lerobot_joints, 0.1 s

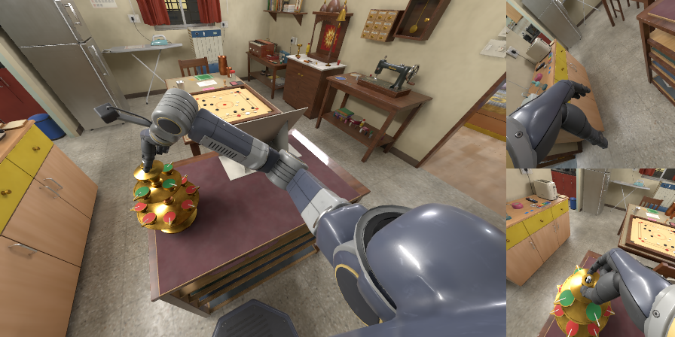R joints 6 75 -51 85 47 -84 66, 548 94 1117, -4 48 -88, 100 9 1, 14, tips 17 26 124, 16 65 125, 6 45 62, -10 43 56, -22 42 51. L joints 88 60 -52 84 63 -83 -18, 429 557 983, 0 0 -100, -100 -9 0, 96, tips 15 12 123, 21 -106 124, 4 -106 125, -13 -107 122, -28 -104 102. Torso joints 581. Base. Head -25 45. Camera 107 -32 1445, 64 -30 -71, -42 -91 0
{"right_j1.pos": 6.2, "right_j2.pos": 74.9, "right_j3.pos": -51.1, "right_j4.pos": 85.5, "right_j5.pos": 47.0, "right_j6.pos": -84.2, "right_j7.pos": 65.6, "right_grip.pos": 15, "right_thumb_x.pos": 16.8, "right_thumb_y.pos": 26.2, "right_thumb_z.pos": 124.2, "right_index_x.pos": 16.3, "right_index_y.pos": 65.4, "right_index_z.pos": 125.4, "right_middle_x.pos": 6.1, "right_middle_y.pos": 44.9, "right_middle_z.pos": 62.4, "right_ring_x.pos": -10.1, "right_ring_y.pos": 43.4, "right_ring_z.pos": 55.7, "right_little_x.pos": -21.8, "right_little_y.pos": 41.6, "right_little_z.pos": 51.1, "left_j1.pos": 88.3, "left_j2.pos": 59.7, "left_j3.pos": -52.2, "left_j4.pos": 83.6, "left_j5.pos": 63.1, "left_j6.pos": -82.8, "left_j7.pos": -18.1, "left_grip.pos": 100, "left_thumb_x.pos": 15.1, "left_thumb_y.pos": 12.0, "left_thumb_z.pos": 123.1, "left_index_x.pos": 21.1, "left_index_y.pos": -105.7, "left_index_z.pos": 124.2, "left_middle_x.pos": 4.0, "left_middle_y.pos": -106.2, "left_middle_z.pos": 125.3, "left_ring_x.pos": -12.5, "left_ring_y.pos": -106.9, "left_ring_z.pos": 121.5, "left_little_x.pos": -28.1, "left_little_y.pos": -104.4, "left_little_z.pos": 102.2, "t1.pos": 580.9, "forward.pos": 0.0, "left.pos": 0.0, "turn_left.pos": 0.0, "pan.pos": -24.9, "tilt.pos": 44.9}

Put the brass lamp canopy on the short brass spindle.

{"right_j1.pos": 6.2, "right_j2.pos": 74.8, "right_j3.pos": -51.3, "right_j4.pos": 85.5, "right_j5.pos": 46.9, "right_j6.pos": -84.3, "right_j7.pos": 65.6, "right_grip.pos": 19, "right_thumb_x.pos": 15.8, "right_thumb_y.pos": 22.7, "right_thumb_z.pos": 124.3, "right_index_x.pos": 16.3, "right_index_y.pos": 68.9, "right_index_z.pos": 125.4, "right_middle_x.pos": 6.1, "right_middle_y.pos": 44.9, "right_middle_z.pos": 62.3, "right_ring_x.pos": -10.2, "right_ring_y.pos": 43.7, "right_ring_z.pos": 55.4, "right_little_x.pos": -21.4, "right_little_y.pos": 41.5, "right_little_z.pos": 51.2, "left_j1.pos": 88.3, "left_j2.pos": 59.8, "left_j3.pos": -52.3, "left_j4.pos": 83.6, "left_j5.pos": 63.1, "left_j6.pos": -82.7, "left_j7.pos": -18.1, "left_grip.pos": 100, "left_thumb_x.pos": 15.1, "left_thumb_y.pos": 12.0, "left_thumb_z.pos": 123.1, "left_index_x.pos": 21.1, "left_index_y.pos": -105.7, "left_index_z.pos": 124.2, "left_middle_x.pos": 4.0, "left_middle_y.pos": -106.2, "left_middle_z.pos": 125.3, "left_ring_x.pos": -12.5, "left_ring_y.pos": -106.9, "left_ring_z.pos": 121.5, "left_little_x.pos": -28.1, "left_little_y.pos": -104.4, "left_little_z.pos": 102.2, "t1.pos": 580.8, "forward.pos": 0.0, "left.pos": 0.1, "turn_left.pos": 0.0, "pan.pos": -24.9, "tilt.pos": 44.9}
